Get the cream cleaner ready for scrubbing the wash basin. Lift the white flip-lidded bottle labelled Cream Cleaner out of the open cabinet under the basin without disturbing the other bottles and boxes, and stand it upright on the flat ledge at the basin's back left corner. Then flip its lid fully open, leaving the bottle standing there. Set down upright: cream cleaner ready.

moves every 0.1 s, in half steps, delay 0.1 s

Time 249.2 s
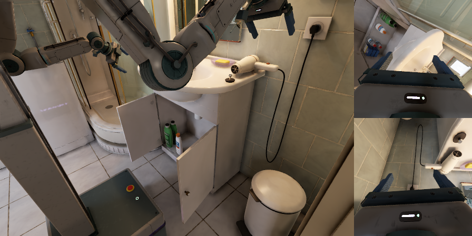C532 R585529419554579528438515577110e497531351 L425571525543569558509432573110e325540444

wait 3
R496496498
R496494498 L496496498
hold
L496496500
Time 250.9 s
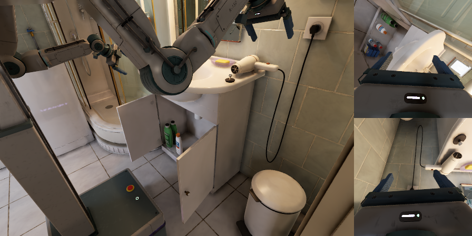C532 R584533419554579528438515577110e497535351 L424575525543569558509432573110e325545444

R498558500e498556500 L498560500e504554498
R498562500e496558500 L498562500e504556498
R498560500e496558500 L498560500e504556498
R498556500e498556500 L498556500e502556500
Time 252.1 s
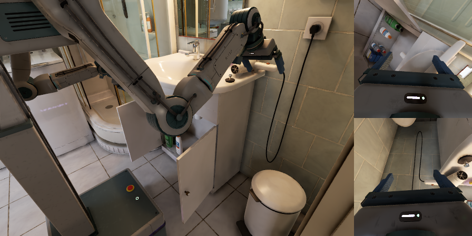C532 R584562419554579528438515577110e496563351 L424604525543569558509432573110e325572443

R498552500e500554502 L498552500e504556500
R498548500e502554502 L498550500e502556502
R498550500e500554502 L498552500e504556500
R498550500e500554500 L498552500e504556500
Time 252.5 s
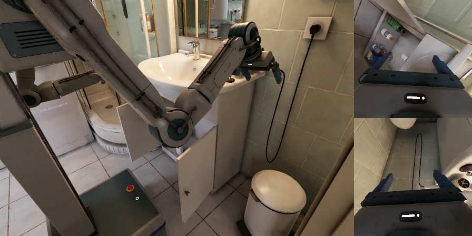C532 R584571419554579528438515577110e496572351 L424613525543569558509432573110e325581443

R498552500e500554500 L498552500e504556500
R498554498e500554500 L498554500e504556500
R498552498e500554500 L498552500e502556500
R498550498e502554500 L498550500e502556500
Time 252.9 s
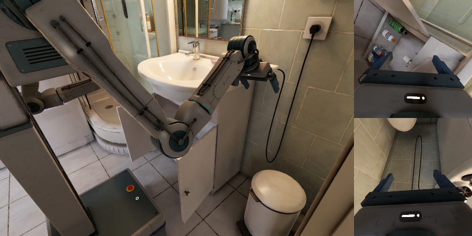C532 R584580419554579528438515577110e496581351 L424623525543569558509432573110e325590443

R498550500e502554502 L500550498e502556500
R498550500e500554502 L500552498e504556500
R498550500e500554502 L500552500e504556500
R498546500e502552502 L498548500e502554502
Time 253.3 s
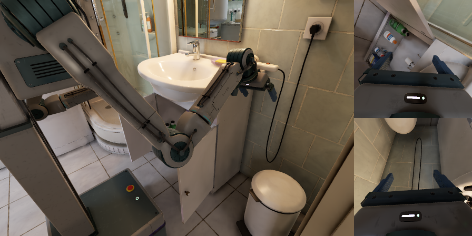C532 R584589419554579528438515577110e496590351 L424631525543569558509432573110e325599443

R498538500e506550503 L498540500e500554504
R498526500e506538503 L498528500e500542504
R500514500 L498516500
hold
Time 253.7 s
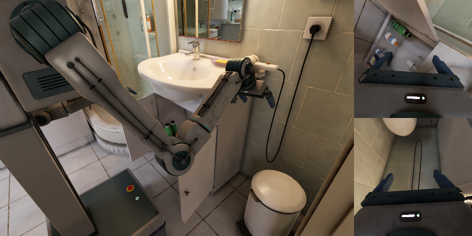C532 R584595419554579528438515577110e497597351 L424637525543569558509432573110e325607444

R498502498
hold
hold
hold
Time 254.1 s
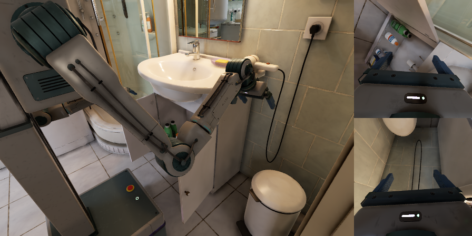C532 R584595419554579528438515577110e497597351 L424637525543569558509432573110e325607444

hold
R498502500e500506502 L498504500e504508500
R498512500e500514502 L498512500e504516500
R498522500e500526502 L500524500e504528500
R500534500e500536500 L500534500e504538500
R500544500e500546500 L500546498e504546498
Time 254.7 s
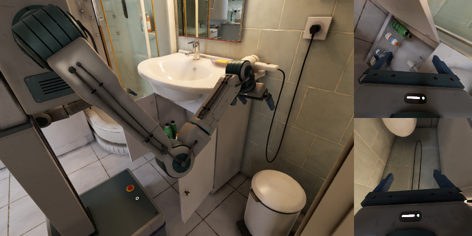C532 R584598419554579528438515577110e497601351 L424640525543569558509432573110e325610444

R498554500e498552500 L498554498e502552498
R498560500e496556500 L498562500e502554496
R498560500e496556500 L498562500e502554498
R498556500e498554500 L498558500e502554498
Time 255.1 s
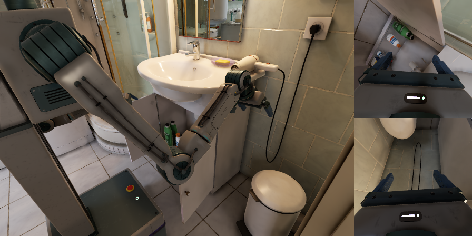C532 R584607419554579528438515577110e496610351 L424650525543569558509432573110e325619443

R498552500e498554500 L498552500e502554500
R498548498e500552500 L498548500e502554502
R498550498e500552500 L498550500e502554500
R500548498e502552500 L500548500e502554500
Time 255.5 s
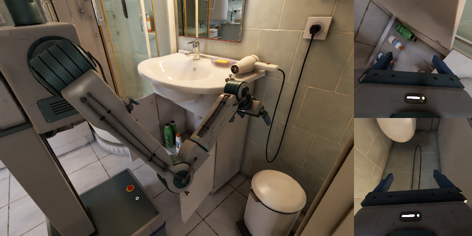C532 R584616419554579528438515577110e496619351 L424659525543569558509432573110e325628443

R500550500e500554502 L500552500e502554500
R500550500e502554502 L500550500e502554500
R498552500e500554502 L498554500e502554500
R498550500e500554500 L498552500e502554500
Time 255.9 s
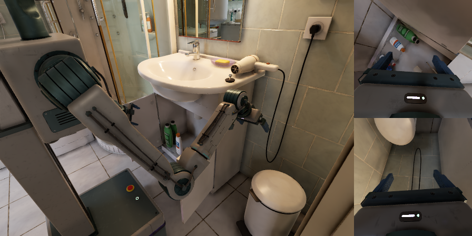C532 R584625419554579528438515577110e496627351 L424668525543569558509432573110e325637443

R498548500e500554500 L498550500e502554500
R498550500e500554500 L498550500e502554500
R498550500e500554500 L498550498e502554500
R498552500e500554500 L500552498e502556500
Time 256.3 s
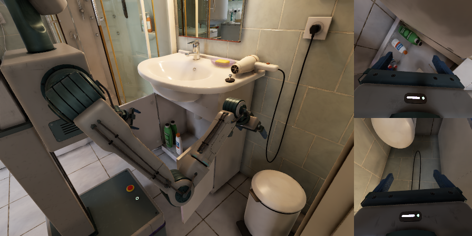C532 R584634419554579528438515577110e496636351 L424677525543569558509432573110e325645443

R498552500e500554500 L500552500e502556500
R500550500e500554500 L500552500e502556500
R500550500e500554500 L498550500e502554502
R500550500e500554500 L498552500e502554500
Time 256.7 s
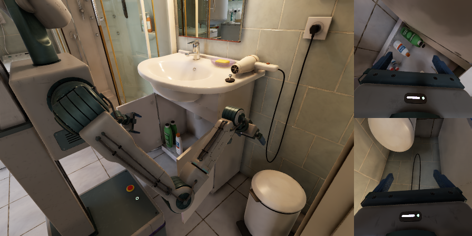C532 R584643419554579528438515577110e496645351 L424686525543569558509432573110e325655443

R498550498e500554500 L498552500e502554500
R498552498e500554500 L500552500e502556500
R498552500e500556500 L500552500e502556500
R498552500e500556500 L500552500e502556500
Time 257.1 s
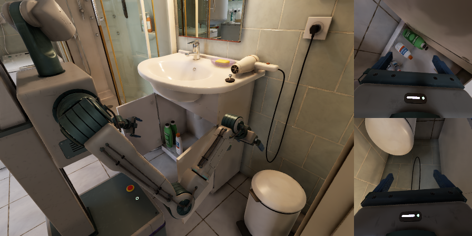C532 R584652419554579528438515577110e496654351 L424695525543569558509432573110e325664443

R500546500e502554502 L498548500e502556502
R500538500e506550503 L498540500e500554504
R500526500e506538503 L498528500e500542504
R498514500 L500516500
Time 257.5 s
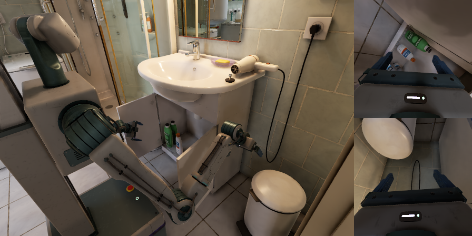C532 R584660419554579528438515577110e497663351 L424702525543569558509432573110e325672444

hold
hold
L502504500498498500500
L514522503492496495500
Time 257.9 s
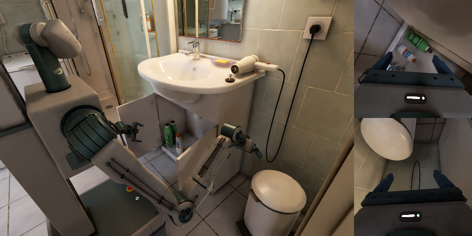C532 R584661419554579528438515577110e497664351 L424704525543569558509432573110e325673444

L529544509487494489500
L547568516480490480500
L561584519472486474500
L570590522468482471500
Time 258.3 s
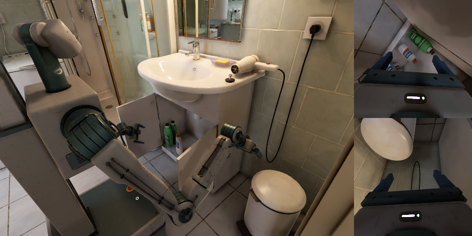C532 R584661419554579528438515577110e497664351 L430712527546570555501438579110e332676446

L577588521467482469500
L576582523467480469500
L578574523469480469500
L578568523469478469500
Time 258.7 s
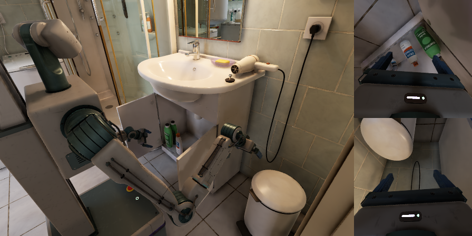C532 R584661419554579528438515577110e497664351 L442727531553571546482456588110e344679451

L582560523469478469500
L584550523469476469500
L590540526469476469500
L592526530470478471500
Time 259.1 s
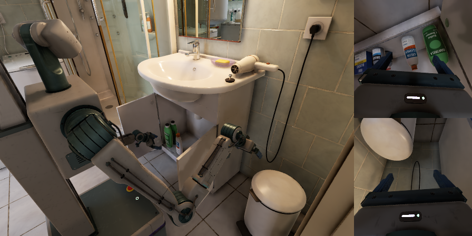C532 R584661419554579528438515577110e497664351 L456737535559569541464477590110e357681456

L592514532474480474500
L580500531480484478500
L564492524485488483500
L541490518491492489500
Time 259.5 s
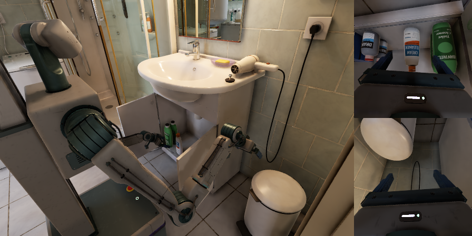C532 R584662419554579528438515577110e497664351 L471740540565566539452496588110e370680463

L521492510
hold
hold
hold
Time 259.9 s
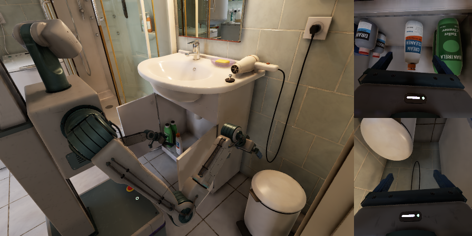C532 R584661419554579528438515577110e497664351 L475739542566565538450500587110e372680464

L517506510500500500493
L536516521
L561526537500498498500
L574530547
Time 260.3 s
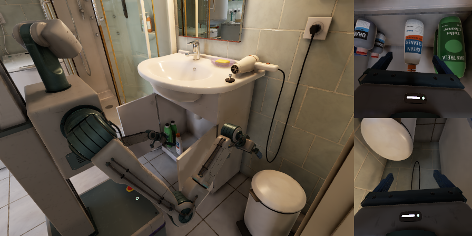C532 R584662419554579528438515577110e497664351 L480741545566564538450500586110e378678467

L582530549500496500500
L580524547500498500493
L567518540
L551510533500500500493
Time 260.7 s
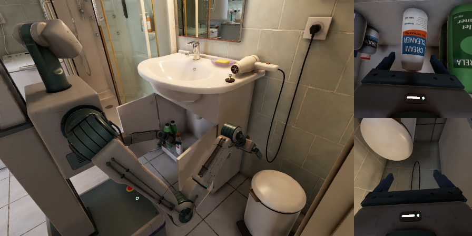C532 R584662419554579528438515577110e497664351 L493746552566564539449500586096e395672478

L531504519
L515500509500500500497
hold
L500498500500500500493
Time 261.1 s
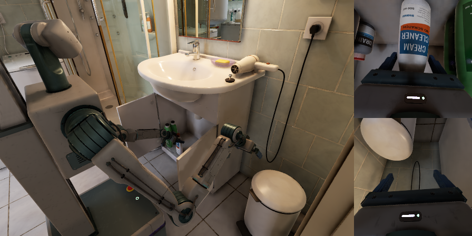C532 R584662419554579528438515577110e497664351 L497747555566564539449500586086e400669482

hold
L498498500500500500493
hold
L498496500500498500493
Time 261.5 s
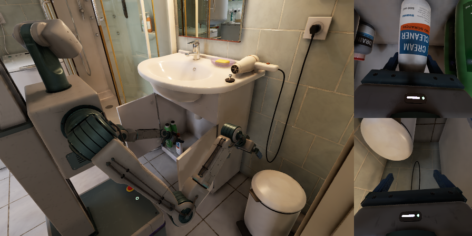C532 R584662419554579528438515577110e497664351 L497747555566564539449500586072e400669482

L500496500
L500496498500500500493
hold
hold
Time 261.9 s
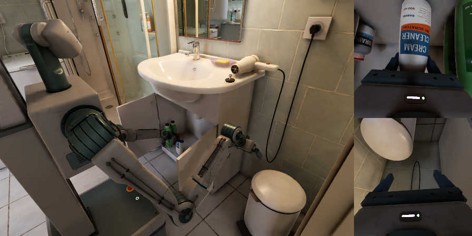C532 R584662419554579528438515577110e497664351 L497747555566564540448500586066e400669481

hold
hold
hold
L500496500
L502496500
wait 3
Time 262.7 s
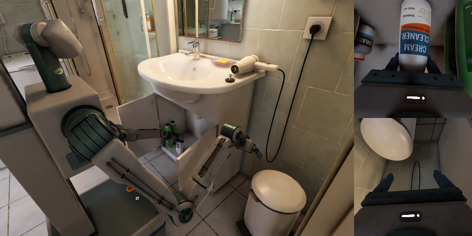C532 R584662419554579528438515577110e497664351 L497747555566564539449500586066e401668482

L497480494
L493464487498502498500
L480446474498506498500
L467434465
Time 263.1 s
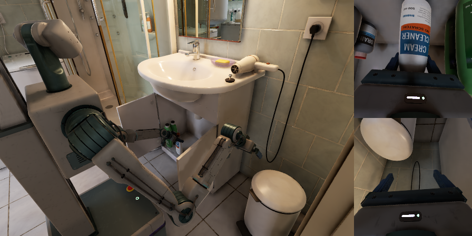C532 R584662419554579528438515577110e497664351 L496743553566564538450501586066e397671479

L446430453500508498500
L432426448500506498500
L416422447500506498500
L408418448500506498500
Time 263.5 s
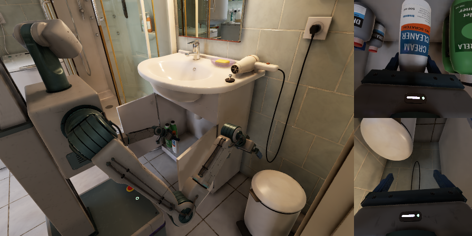C532 R584662419554579528438515577110e497664351 L486732545568565535453502588066e381678469

L402416451
L402414453502506500500
L401410457
L403408458502504500500
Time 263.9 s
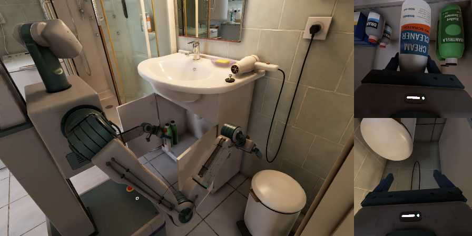C532 R584662419554579528438515577110e497664351 L470719537569565533455501589066e362680462

L405404460502504498500
L409402462502504498500
L413398464502506498500
L417394465
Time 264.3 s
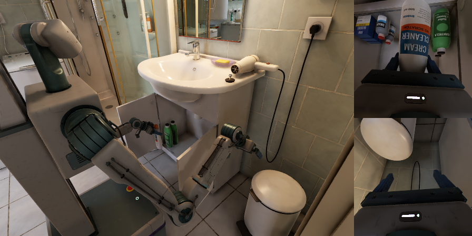C532 R584662419554579528438515577110e497664351 L454703531569564533457501590066e343678461

L419392465502504500500
L423388465500504500500
L427386466500504502500
L433384468
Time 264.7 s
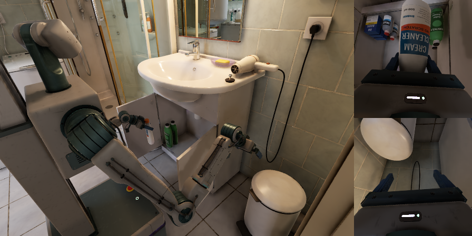C532 R584661419554579528438515577110e497664351 L441685525570565531459500591066e325671469

L440386473
L448392477500502502500
L459410484
L471428489500500502500
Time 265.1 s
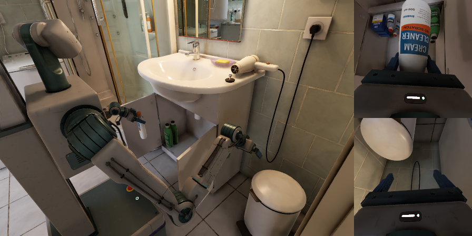C532 R584661419554579528438515577110e497664351 L432668521569566530460500592066e310657485

L482454494
hold
hold
hold
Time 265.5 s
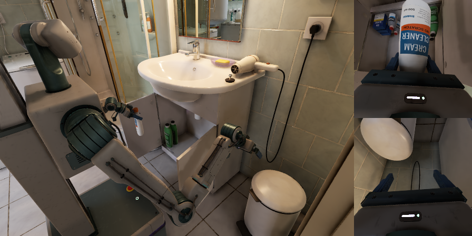C532 R584662419554579528438515577110e497664351 L430663521569566530459500591066e307651491

hold
R500498498
hold
L498496500
hold
L498496500
L498496500
hold
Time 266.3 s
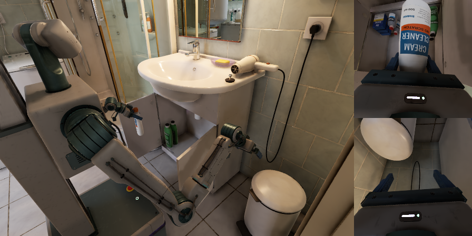C532 R584662419554579528438515577110e497664351 L430663521569566530459500591066e306651491

hold
R498496500
R498492500 L498490498
R498484500e500488500 L498482498e500488500
R500474498e500476500 L500472498e500478498
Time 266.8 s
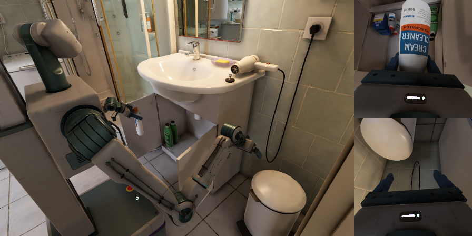C532 R584661419554579528438515577110e497663351 L430662521569566530459500591066e306650492

R500466498e500466500 L500464498e500468496
R500458498e498460500 L498456498e500460498
R498450498e500452500 L498448500e500452500
R498442498e500446500 L498440500e500446502
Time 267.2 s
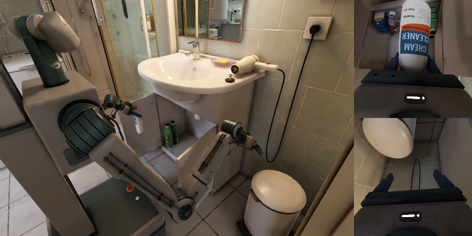C532 R584655419554579528438515577110e497657351 L430656521569566530459500591066e306644492

R498434498e502442502 L498432500e501440506
R500428500e506440503 L498426498e501436512
R500432500e504442502 L498430498e499438508
R500436498e502442502 L498434498e500442504
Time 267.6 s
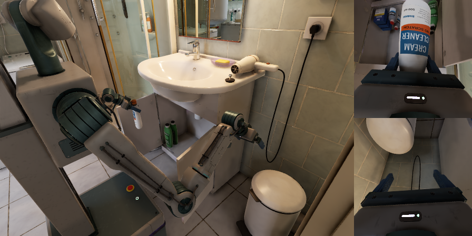C532 R584644419554579528438515577110e497647351 L430645521569566531459500591066e306634493

R500440498e502444500 L498436498e500442502
R500440498e500444500 L498438498e500444502
R498444498e500446502 L498442498e500446498
R498444498e500446502 L500442498e500446498
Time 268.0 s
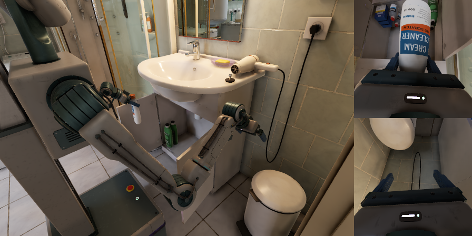C532 R584634419554579528438515577110e497638351 L430636521569566531459500591066e306624493

R498442498e500446502 L500440498e500446500
R500442500e500446502 L498440498e500446500
R500440500e500444502 L498440500e500444502
R500444500e500444502 L498442500e500446498
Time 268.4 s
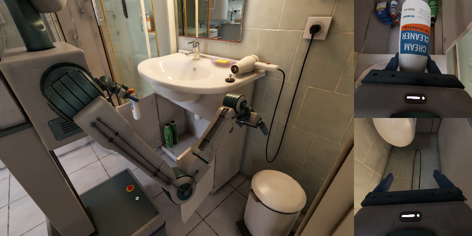C532 R584625419554579528438515577110e497628351 L430626521569566531459500591066e306615493

R498440498e500444500 L498440498e500444500
R498442498e500446500 L498440498e500446498
R498440498e500444500 L498438498e500444502
R500442498e500444500 L498440498e500444500
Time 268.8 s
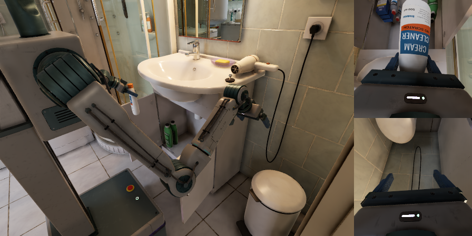C532 R584615419554579528438515577110e497619351 L430617521569566531459500591066e306606493

R500440498e500444502 L498438498e502444502
R500442498e500444502 L498440498e502446500
R498444498e500446500 L498440498e502446498
R498442498e500444500 L498440498e502446500
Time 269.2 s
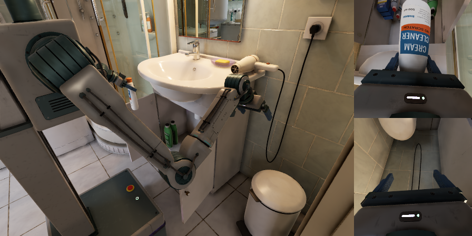C532 R584606419554579528438515577110e497610351 L430608521569566531459500591066e306596493

R498444498e500446500 L498442498e500446498
R498442498e500446502 L498440498e500446500
R500442498e500444502 L498440498e502446502
R500440498e502444502 L498438498e502444502
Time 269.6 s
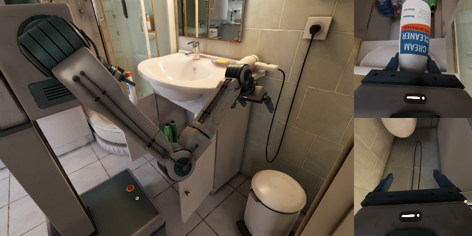C532 R584597419554579528438515577110e497601351 L430599521569566531459500591066e306587493

R500440498e500444502 L498438498e502444502
R498442498e500444502 L498440498e502446500
R498444498e498446502 L498442498e502448498
R498444498e500446502 L498442498e502446500
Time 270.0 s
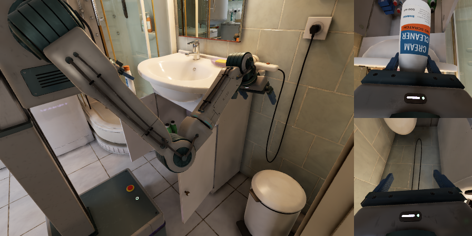C532 R584588419554579528438515577110e497591351 L430589521569566531459500591066e306578493

R498442498e500446502 L498440498e502446500
R498444498e500446502 L498442498e502446500
R500444498e500446502 L498442498e502446500
R500444498e500446502 L498440498e502446500
